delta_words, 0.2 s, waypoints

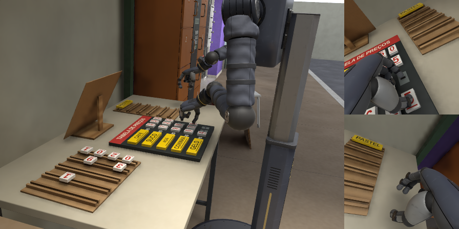R 95 365 1590, -20 97 -14, -85 -10 52, 43, tips 15 18 125, 24 75 126, 6 76 125, -10 40 66, -22 39 59. L 101 448 1272, 0 96 27, 95 8 -29, 25, tips 16 -19 123, 15 -76 126, 6 -43 74, -10 -40 66, -22 -40 59. Base. Camera 1344, 2 32 95, 100 -6 0

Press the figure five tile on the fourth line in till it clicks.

R left 2 down 1 away 1 tipaway 0 open 1t500500500i500499500m500500500r500500500l500500500 L left 2 down 2 near 1 tipleft 1 open 2t498502502i500500500m500500500r500500500l501501501 B500500500
